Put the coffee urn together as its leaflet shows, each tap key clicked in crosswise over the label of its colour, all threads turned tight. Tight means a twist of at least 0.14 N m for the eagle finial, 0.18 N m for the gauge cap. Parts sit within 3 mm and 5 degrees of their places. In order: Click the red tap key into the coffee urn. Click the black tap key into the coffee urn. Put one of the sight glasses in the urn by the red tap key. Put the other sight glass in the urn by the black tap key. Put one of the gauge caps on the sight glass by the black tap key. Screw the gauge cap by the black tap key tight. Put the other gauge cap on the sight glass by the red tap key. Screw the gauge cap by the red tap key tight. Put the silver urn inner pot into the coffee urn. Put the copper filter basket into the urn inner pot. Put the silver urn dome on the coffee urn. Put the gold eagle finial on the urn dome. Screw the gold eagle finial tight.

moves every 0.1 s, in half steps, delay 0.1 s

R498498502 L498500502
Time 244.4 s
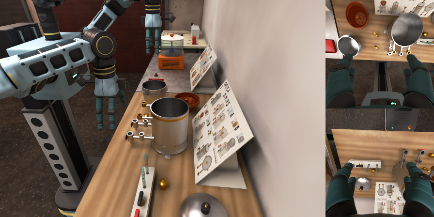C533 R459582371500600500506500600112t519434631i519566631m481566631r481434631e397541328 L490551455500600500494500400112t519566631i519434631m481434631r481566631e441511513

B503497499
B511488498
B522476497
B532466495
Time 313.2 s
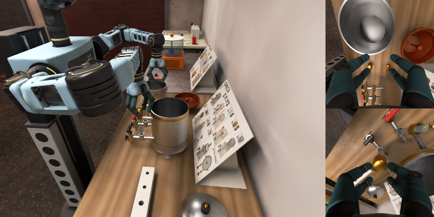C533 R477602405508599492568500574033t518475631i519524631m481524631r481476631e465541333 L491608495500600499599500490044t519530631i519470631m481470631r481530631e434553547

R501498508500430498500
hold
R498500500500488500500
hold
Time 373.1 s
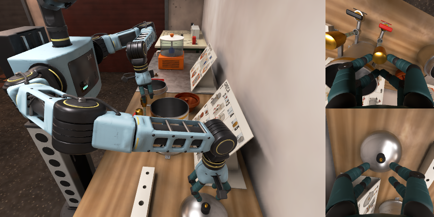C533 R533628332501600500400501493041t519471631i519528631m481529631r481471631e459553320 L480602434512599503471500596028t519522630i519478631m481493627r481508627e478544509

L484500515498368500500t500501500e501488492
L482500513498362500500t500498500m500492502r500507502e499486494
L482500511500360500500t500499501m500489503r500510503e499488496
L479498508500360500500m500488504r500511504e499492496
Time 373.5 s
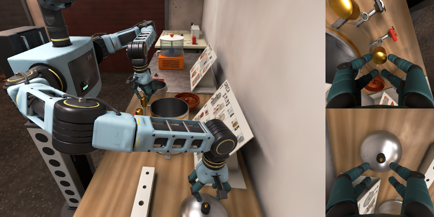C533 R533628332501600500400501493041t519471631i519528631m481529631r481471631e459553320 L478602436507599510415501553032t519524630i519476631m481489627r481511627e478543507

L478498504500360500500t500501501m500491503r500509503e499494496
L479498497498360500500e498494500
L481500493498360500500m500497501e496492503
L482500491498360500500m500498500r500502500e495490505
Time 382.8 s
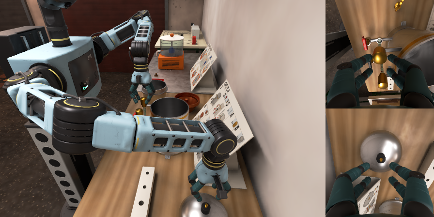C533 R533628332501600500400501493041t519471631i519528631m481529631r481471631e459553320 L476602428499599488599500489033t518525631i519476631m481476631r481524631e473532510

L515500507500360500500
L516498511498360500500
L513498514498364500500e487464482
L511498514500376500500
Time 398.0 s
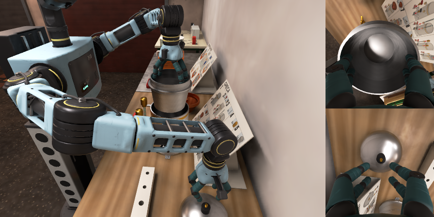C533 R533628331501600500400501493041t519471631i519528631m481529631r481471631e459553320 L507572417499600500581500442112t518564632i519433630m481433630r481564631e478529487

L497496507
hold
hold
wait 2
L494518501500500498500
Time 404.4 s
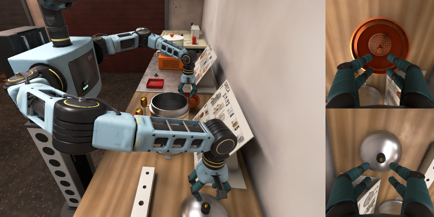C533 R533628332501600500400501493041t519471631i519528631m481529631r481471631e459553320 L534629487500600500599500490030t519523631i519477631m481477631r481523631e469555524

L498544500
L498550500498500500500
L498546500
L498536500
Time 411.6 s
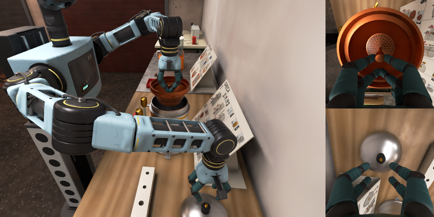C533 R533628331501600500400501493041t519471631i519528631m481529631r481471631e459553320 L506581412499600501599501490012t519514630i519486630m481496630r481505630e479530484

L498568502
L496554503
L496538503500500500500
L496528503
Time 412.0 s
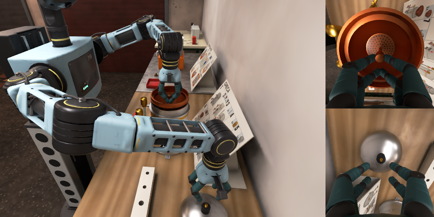C533 R533628331501600500400501493041t519471631i519528631m481529631r481471631e459553320 L506592412498600501600502490012t519514630i519486630m481496630r481505630e481535484

L498516502
L498506502
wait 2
Lt500485493i500526486m500523485r500477485
Lt500499500i500499500m500501500r500501500
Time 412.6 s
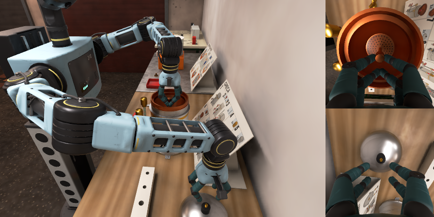C533 R533628331501600500400501493041t519471631i519528631m481529631r481471631e459553320 L506595412498600501599502490012t519514630i519486630m481496630r481505630e482537484

Lt500502500i500498500m500498500r500502500
Lt500504500i500496500m500496500r500504500
Lt500507500i500494500m500487500r500511500
Lt500508501i500493500m500487501r500512500
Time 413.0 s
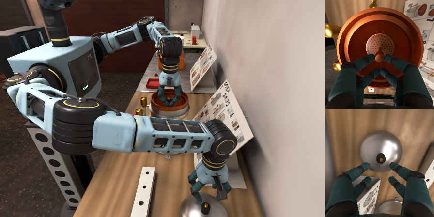C533 R533628331501600500400501493041t519471631i519528631m481529631r481471631e459553320 L506595412498600501599502490019t519518630i519482631m481493630r481509631e482537484

Lt500503501i500498500m500489501
Lt500499500m500494500
R496506503 L498486502t500499500i500503499m500502499r500497499
R494522501 L498462502t500492498i500514496m500515495r500485495
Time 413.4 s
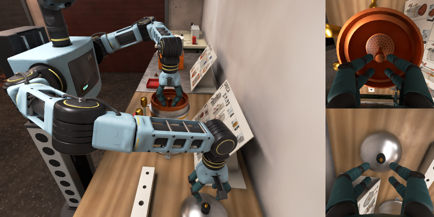C533 R533628331501600500400501493041t519471631i519528631m481529631r481471631e459553320 L506595412498600501599502490027t519522631i519479631m481481631r481520631e482537484

R492542501 L497438509500504500500t500498500i500505499m500505499r500495499
R492558501 L495420519500510500500t500489497i500515495m500514495r500486495
R494560501 L491424542500516500500t500501501i500495502m500492502r500508502
R496552503 L486440571500520500500m500491503r500509503
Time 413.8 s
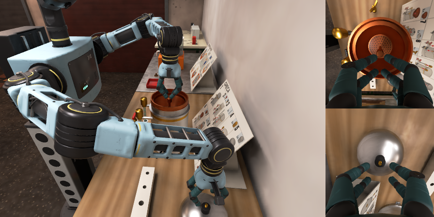C533 R532635331501600500400501493041t519471631i519528631m481529631r481471631e459555320 L505585414498600501599502487009t519514629i519490628m481492628r481508628e480533485

R496536503 L481470601500524500500t500505502
R497518505498500500500 L477496624500526500500e473504614
L474520634500528500500
L473536637500528500500m500499500
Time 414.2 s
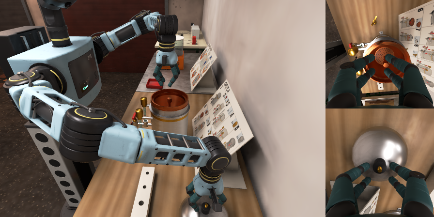C533 R532641332500600500400500493041t519471631i519528631m481529631r481471631e460559322 L503580430499600500596501473021t519519631i519482631m481482631r481519631e477531499

R498498500500500500500 L473548637500528500500
L472556635500528502500
L472560633502530502500
L474560630502530502500
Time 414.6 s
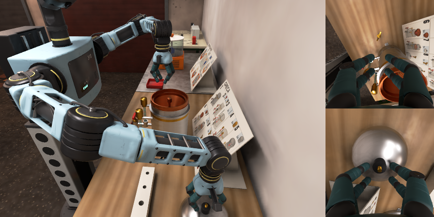C533 R532641332500600500400500493041t519471631i519528631m481529631r481471631e460559322 L498588453499600500591500458021t519519631i519481631m481481631r481519631e469537520

L474560630502530500500
L474562630500528500500
L473560628500528500500
L474558622502528500500
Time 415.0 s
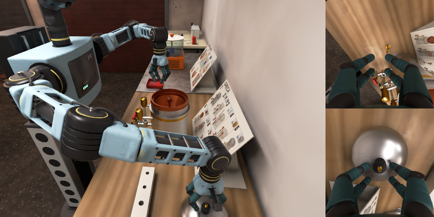C533 R532641332500600500400500493041t519471631i519528631m481529631r481471631e460559322 L494598475500600499582500443021t519519631i519481631m481481631r481519631e454547537

L478550605502524500500
L482540584502518500500
L487528557502512500500
L491514530
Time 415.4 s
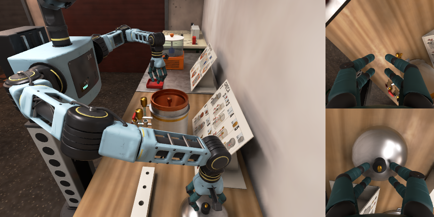C533 R532641332500600500400500493041t519471631i519528631m481529631r481471631e460559322 L491606492500600499574500433021t519519631i519481631m481481631r481519631e438554546

hold
hold
hold
hold
hold
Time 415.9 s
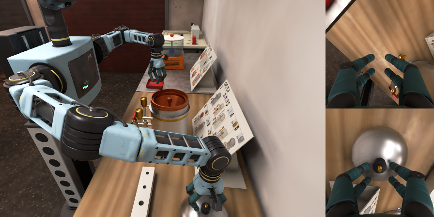C533 R532641332500600500400500493041t519471631i519528631m481529631r481471631e460559322 L490607494500600500573500431021t519519631i519481631m481481631r481519631e435556547

L500500498
L499500496
hold
L498498498
hold
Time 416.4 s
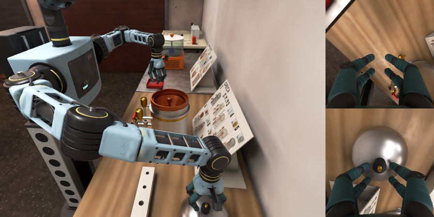C533 R532641332500600500400500493041t519471631i519528631m481529631r481471631e460559322 L491608494500600500573500431021t519519631i519481631m481481631r481519631e435555547

hold
Rt500512500i500488500m500488500r500512500
hold
Rt500512500i500487500m500488500r500512500
Rt500504498i500494498m500494498r500506498
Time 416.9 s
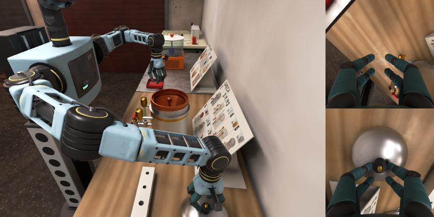C533 R532641332500600500400500493024t519480632i519521632m481519631r481480631e460559322 L491607494500600500573500431021t519519631i519481631m481481631r481519631e435555547

Rt500515493i500476489m500479490r500521490
Rt500526486i500461476m500466478r500534479
Rt500530483i500457470m500465475r500534475
Ri500457469m500473479r500527479
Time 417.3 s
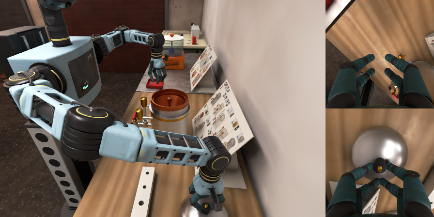C533 R532641332500600500400500493021t519482630i519519631m481505626r481495626e460559322 L491607494500600500573500431021t519519631i519481631m481481631r481519631e435555547

Rt500532482i500455467m500471478r500528478
Rt500531483r500528479
R498484500t500529485i500457471m500474481r500526482
R498462500t500524489i500463479m500480488r500519488
R496428503t500518493i500471486m500488494r500512494
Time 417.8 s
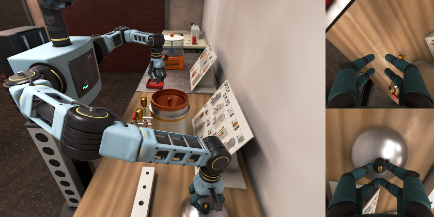C533 R532641332500600500400500493020t519482630i519519631m481505625r481495625e460559322 L491607494500600500573500431021t519519631i519481631m481481631r481519631e435555547

R493396507t500515495i500475489m500492497r500508497
R488374514t500518493i500470485m500487493r500513493
R481362521t500522491i500466482m500482490r500517490
R475362533t500525488i500462478m500478486r500521486
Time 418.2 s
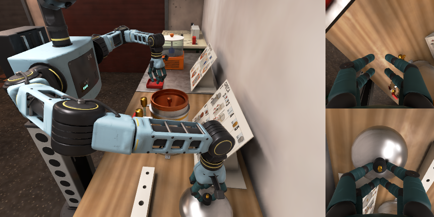C533 R531626333500600500400500493021t519482630i519519631m481506627r481494626e458552319 L491607494500600500573500431021t519519631i519481631m481481631r481519631e435555547

R471364544t500528486i500459474m500475483r500525483e481438495
R465372557t500530484i500456470m500473480r500527480e482442499
R459378568t500531483i500455468m500472478r500529478e485444505
R455386581r500528478e487448508
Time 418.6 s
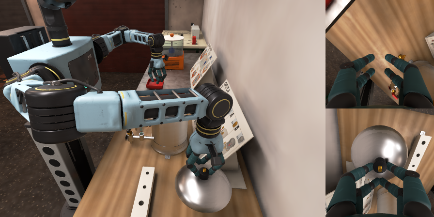C533 R527604339501600499400501493020t519482630i519519631m481505626r481495626e454542317 L491608494500600500573500431021t519519631i519481631m481481631r481519631e435556547

R450396590t500530484r500528479e492452514
R450406600e497454521
R450418608e503458528
R451426618e510460537
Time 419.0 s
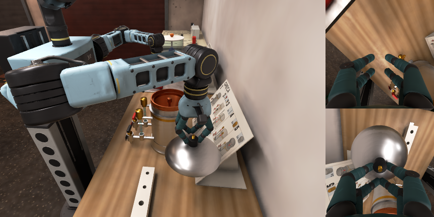C533 R520586353501600499400501493020t519482630i519519631m481505626r481495626e451533318 L491607494500600500573500431021t519519631i519481631m481481631r481519631e435555547

R454436624e516462546
R457444629e522462555
R462452632e525464565
R467456636e529466576
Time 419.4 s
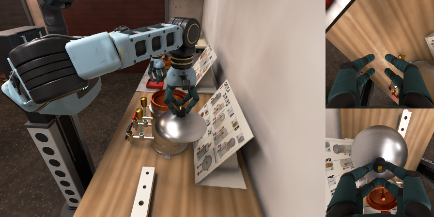C533 R512575373501600499400501493020t519482630i519519631m481505626r481495626e453526325 L491608494500600500573500431021t519519631i519481631m481481631r481519631e435556547

R471462637e531472584
R475468640e530476594
R480476641
R485490635
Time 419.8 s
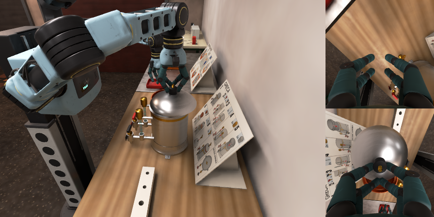C533 R507568396500600499400500493020t519482630i519519631m481505626r481495626e458521338 L491608494500600500573500431021t519519631i519481631m481481631r481519631e435555547

R490508621
R494526594
R497538563
R498538533
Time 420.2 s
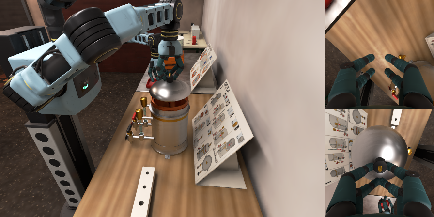C533 R506568418500600499400500493020t519482630i519519631m481505626r481495626e462520355 L491608494500600500573500431021t519519631i519481631m481481631r481519631e435555547

hold
hold
R496500499502500500500
hold
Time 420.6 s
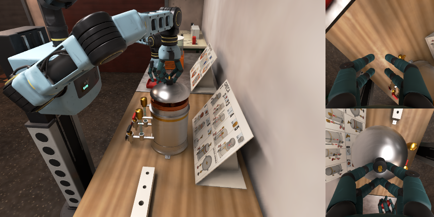C533 R506573422500600499400500493020t519482630i519519631m481505626r481495626e464522358 L491608494500600500573500431021t519519631i519481631m481481631r481519631e435555547

hold
R498498498
hold
R497498496
hold
Rt500529485m500473479r500527479
R497498496
hold
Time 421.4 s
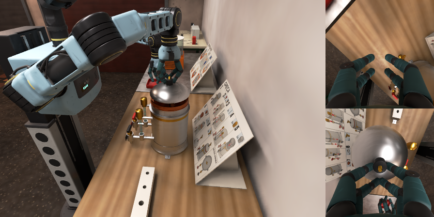C533 R506574422500600500400500493020t519482630i519519631m481505626r481495626e464522357 L491608494500600500573500431021t519519631i519481631m481481631r481519631e435555547

hold
R498512498
R498524500498500502500
R500530500
R498526500
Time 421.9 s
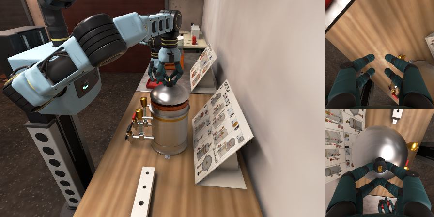C533 R506576422499600500400499493020t519482630i519519631m481505626r481495626e464523357 L491608494500600500573500431021t519519631i519481631m481481631r481519631e435555547

R498516500
hold
hold
hold
R497500496t500516494i500474488m500485491r500515491
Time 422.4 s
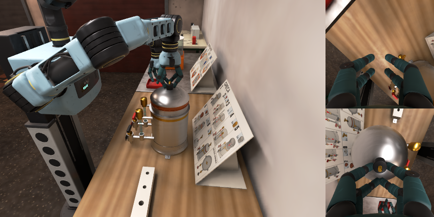C533 R506579422499600499400499493021t519482630i519519631m481505626r481495626e465524358 L491608494500600500573500431021t519519631i519481631m481481631r481519631e435555547

Rt500499500i500499500m500499500r500499500
Rt500498500i500502500m500502500r500498500
Rt500496500i500504500m500504500r500496500
Rt500493500i500507500m500513502r500489502
Rt500492500i500507499m500515503r500486503
R498498498t500497500i500503499m500514503r500487503
